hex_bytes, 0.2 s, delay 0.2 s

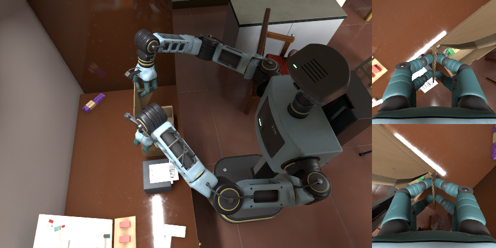R -170 753 595, -17 96 -21, -72 3 70, 0, tips 19 -8 129, 19 6 128, -19 8 129, -19 -7 128. L -142 754 370, -21 96 17, 52 -3 85, 0, tips 19 9 129, 19 -6 128, -19 -8 129, -19 7 129. Base. Camera 944, 0 86 50, 100 0 0

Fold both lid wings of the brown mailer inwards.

7EA7B781A8507C8996FFF8008008008008008008008008008008008007E58478187BD7E3675FFF8008008008008008008008008008007EF7F4800800800
